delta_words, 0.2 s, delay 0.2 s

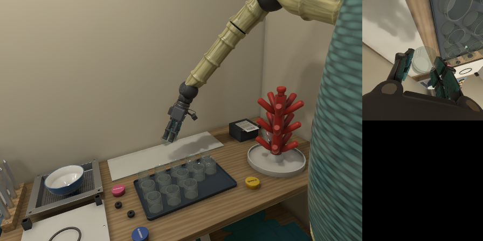R -100 526 978, -45 88 -17, -20 -28 -94, 50. Camera 673, -4 42 91, 100 9 0

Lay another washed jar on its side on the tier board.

R left 16 down 30 away 37 tipaway 8 ccw 8 tipleft 13 close 9
